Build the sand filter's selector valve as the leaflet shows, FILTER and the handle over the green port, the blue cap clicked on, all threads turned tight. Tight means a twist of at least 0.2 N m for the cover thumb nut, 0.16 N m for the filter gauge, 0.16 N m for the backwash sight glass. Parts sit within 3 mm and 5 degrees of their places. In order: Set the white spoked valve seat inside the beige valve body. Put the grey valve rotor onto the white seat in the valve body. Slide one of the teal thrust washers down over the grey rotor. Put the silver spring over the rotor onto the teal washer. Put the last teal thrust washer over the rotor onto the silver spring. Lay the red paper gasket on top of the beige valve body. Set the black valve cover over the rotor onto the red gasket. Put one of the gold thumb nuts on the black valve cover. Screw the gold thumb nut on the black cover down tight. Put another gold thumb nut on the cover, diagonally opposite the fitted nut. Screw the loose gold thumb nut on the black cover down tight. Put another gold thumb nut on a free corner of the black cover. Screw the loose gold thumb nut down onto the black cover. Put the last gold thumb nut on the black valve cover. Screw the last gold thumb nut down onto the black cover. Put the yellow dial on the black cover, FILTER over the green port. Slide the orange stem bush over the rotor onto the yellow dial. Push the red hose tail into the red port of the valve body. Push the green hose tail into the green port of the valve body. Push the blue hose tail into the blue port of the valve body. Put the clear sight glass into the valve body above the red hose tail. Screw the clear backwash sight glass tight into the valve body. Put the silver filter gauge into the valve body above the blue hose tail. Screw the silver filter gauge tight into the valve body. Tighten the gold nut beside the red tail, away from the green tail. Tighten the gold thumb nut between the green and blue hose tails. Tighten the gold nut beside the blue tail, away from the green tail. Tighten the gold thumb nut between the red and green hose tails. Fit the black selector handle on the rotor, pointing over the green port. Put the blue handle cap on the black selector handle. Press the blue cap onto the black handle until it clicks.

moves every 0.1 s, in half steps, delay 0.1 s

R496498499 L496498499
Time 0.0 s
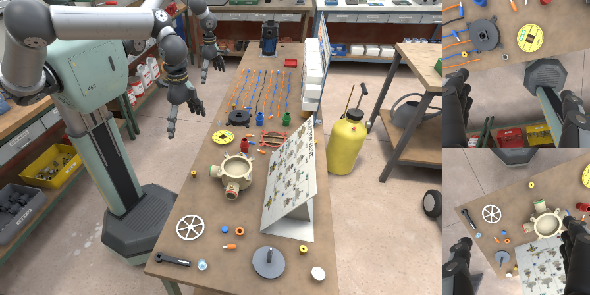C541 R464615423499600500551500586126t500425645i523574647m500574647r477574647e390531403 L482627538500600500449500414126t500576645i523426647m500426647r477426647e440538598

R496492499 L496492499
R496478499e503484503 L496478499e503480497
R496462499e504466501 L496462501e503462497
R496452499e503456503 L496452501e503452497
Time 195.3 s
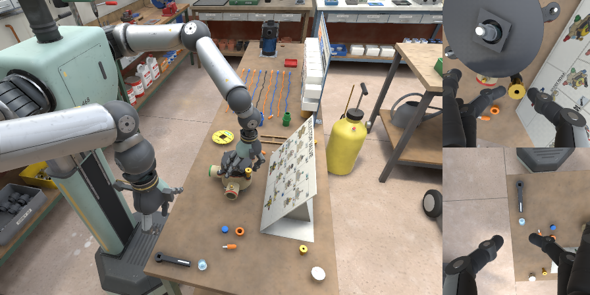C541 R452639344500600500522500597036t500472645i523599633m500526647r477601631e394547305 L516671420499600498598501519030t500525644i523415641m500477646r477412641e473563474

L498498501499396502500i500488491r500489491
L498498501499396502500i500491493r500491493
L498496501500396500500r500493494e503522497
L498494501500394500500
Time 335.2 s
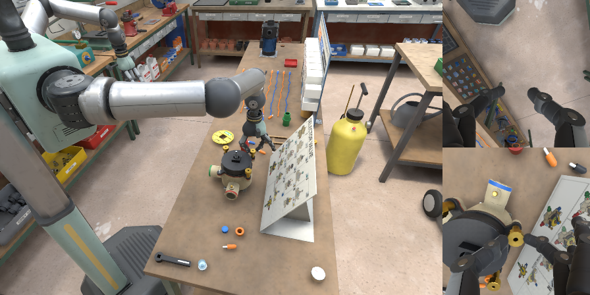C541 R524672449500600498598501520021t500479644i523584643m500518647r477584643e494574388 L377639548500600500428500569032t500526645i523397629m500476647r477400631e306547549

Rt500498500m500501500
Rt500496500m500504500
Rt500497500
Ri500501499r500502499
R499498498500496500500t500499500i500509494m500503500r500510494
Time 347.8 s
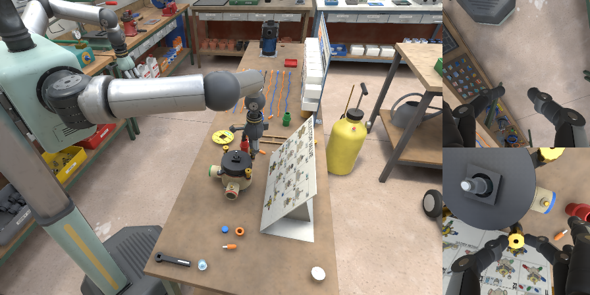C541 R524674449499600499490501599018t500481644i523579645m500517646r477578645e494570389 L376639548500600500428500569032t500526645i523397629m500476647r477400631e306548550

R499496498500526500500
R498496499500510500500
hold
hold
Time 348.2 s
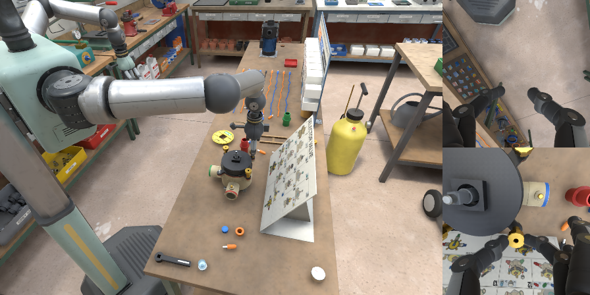C541 R524674449499600499511501599018t500481644i523579645m500517646r477578645e494572388 L376639548500600500428500569032t500526645i523397629m500476647r477400631e306547550

Rt500513495m500480492
R498494499498498499500t500501500m500499500
Rt500499500m500501500
R498494499500498500500
Rt500500499m500500499
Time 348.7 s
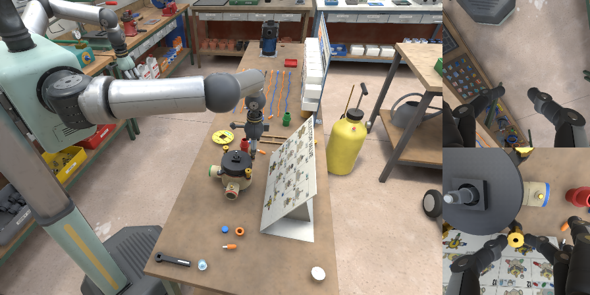C541 R524673449499600498509502600022t500479645i523579645m500518646r477578645e494571389 L376639548500600500428500569032t500526645i523397629m500476647r477400631e306547550

R497496497500498500500t500500499m500500499
Rt500497500m500504500
Rt500497500
Rt500497500
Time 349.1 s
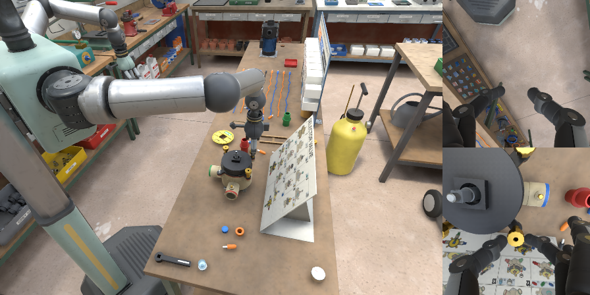C541 R524673449499600499508502600024t500478644i523579645m500520646r477578645e494571389 L376639548500600500428500569032t500526645i523397629m500476647r477400631e306547550

Ri500511494m500503500r500512494
Ri500514492r500514492
Ri500514492r500516490
Rt500499501i500511492m500501501r500513491
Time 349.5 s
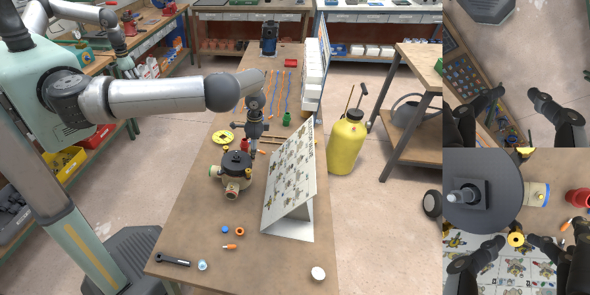C541 R524673449499600498508502600031t500475644i523587641m500523646r477586641e494571389 L376639548500600500428500569032t500526645i523397629m500476647r477400631e306547550

Ri500509493r500510493
Ri500507494
Ri500506495r500505496
hold
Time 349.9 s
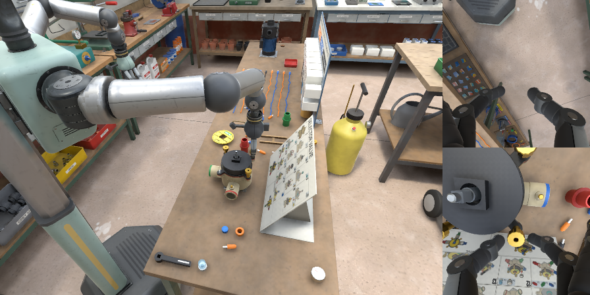C541 R524673449499600498508502600033t500474645i523599633m500525647r477599632e494571389 L376639548500600500428500569032t500526645i523397629m500476647r477400631e306547550

hold
R497496497500460500500i500501499r500502499
R497492497500422500500
R497492497500408500500
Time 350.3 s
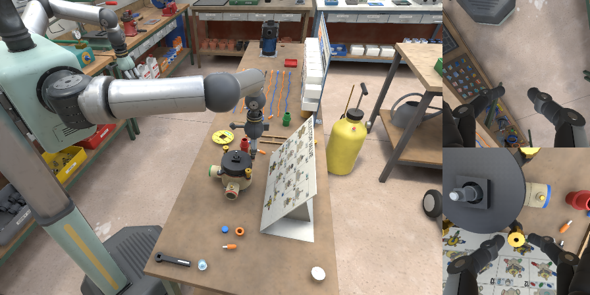C541 R524673449499600498497502600033t500474645i523602630m500524647r477602629e494571389 L376639548500600500428500569032t500526645i523397629m500476647r477400631e306547550

R498496499502406501500e500480508
R499500498500406500500r500501499
R498498499500414500500t500502499m500498499
R498504499500444500500t500501500m500498500
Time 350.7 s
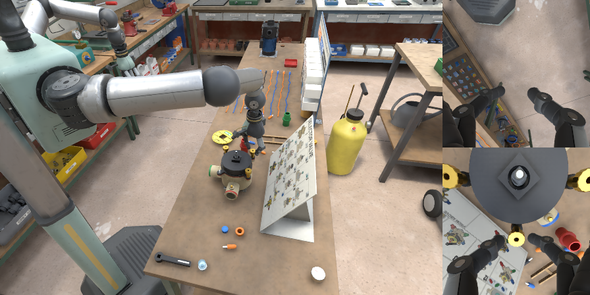C541 R524672449499600498434501575033t500474645i523602629m500524647r477601631e494567390 L376639548500600500428500569032t500526645i523397629m500476647r477400631e306547550

R498508499t500502500m500498500
R499506498500496500500t500505500m500495500
Rt500505500m500495500
Rt500505500m500495500
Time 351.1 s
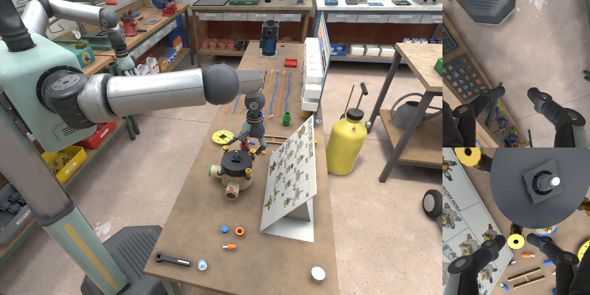C541 R524673449499600498417500556029t500476645i523602629m500522647r477601631e494567390 L376639548500600500428500569032t500526645i523397629m500476647r477400631e306547550

Rt500505498m500492497r500501499
Rt500516493i500495504m500475488r500499501
Rt500526487i500494505m500461477r500495504
Rt500528486i500494505m500459475r500493506
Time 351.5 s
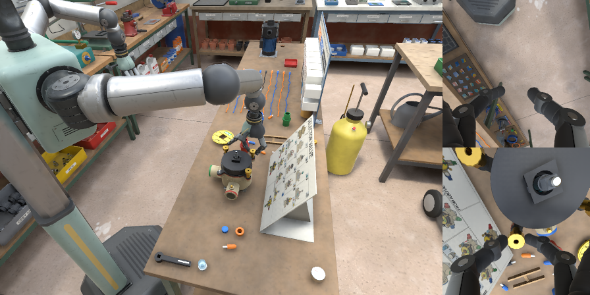C541 R524674449499600498417500556021t500480644i523600631m500518646r477600631e494567390 L376639548500600500428500569032t500526645i523397629m500476647r477400631e306547550

R498496499500504500500t500529485i500494505m500458474r500492506
R498496499500522500500t500528486i500494505r500494505
R498496499501540498500i500493505r500494504
R499496498501548498500i500493505m500459475r500494504
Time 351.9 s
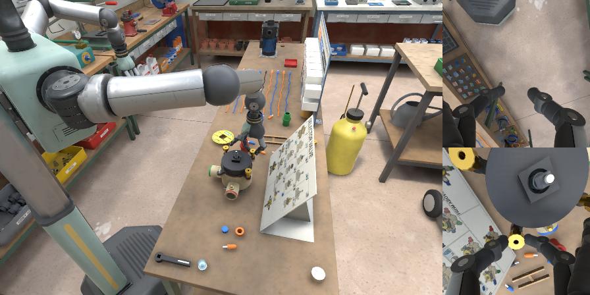C541 R524674449499600498424500565019t500481644i523594636m500517645r477592638e494567390 L376639548500600500428500569032t500526645i523397629m500476647r477400631e306547550

R499496498500546500500
R499496498500528500500i500495503r500495503
R499496498500510500500
hold
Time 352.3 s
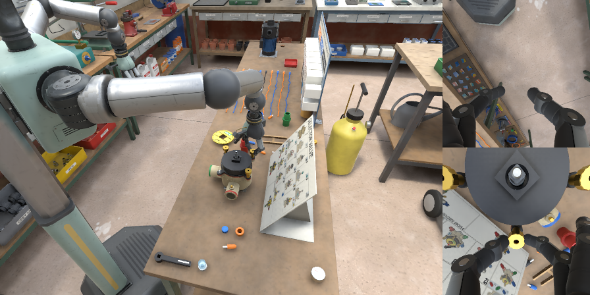C541 R524674449499600498442501582018t500481644i523587641m500517645r477586641e494569389 L376639548500600500428500569032t500526645i523397629m500476647r477400631e306547550

Ri500498501r500498501
hold
Ri500498501r500498501
hold
R499494498i500498501r500498501
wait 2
R500494500501522498500i500498501r500498501e500494506
R500494500501542498500
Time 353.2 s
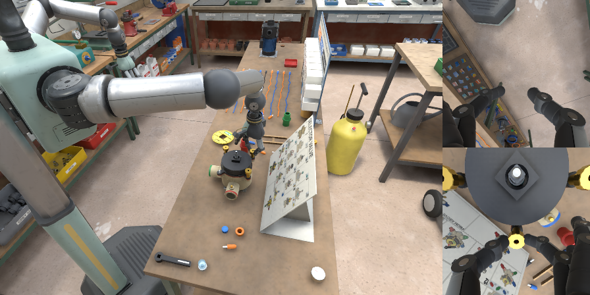C541 R524674449499600499444501583018t500481644i523583643m500517645r477582643e494569389 L376639548500600500428500569032t500526645i523397629m500476647r477400631e306547550

R500494500500550500500
R501494498500548500500
R499494498500530500500
hold
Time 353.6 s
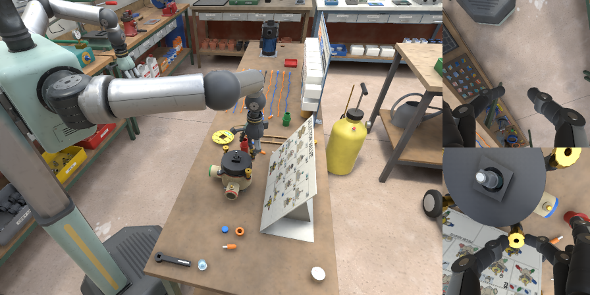C541 R524673449499600499474501597018t500481644i523581644m500517645r477581644e494570389 L377639548500600500428500569032t500526645i523397629m500476647r477400631e306547550

hold
Rt500521490i500499500m500468483r500499500
R499494498499500498500t500507497m500488496
R499492498t500499500i500501500m500500501r500501500
R499492498500498500500i500501500m500501500r500501500
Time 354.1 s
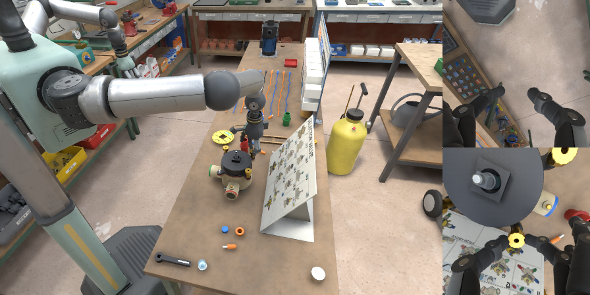C541 R524673449500600498475501597020t500481644i523580644m500518646r477580644e494570389 L376639548500600500428500569032t500526645i523397629m500476647r477400631e306547550

Rt500499500
R498496499500498500500t500499500
Rt500497500m500501499
Rt500496500m500502499
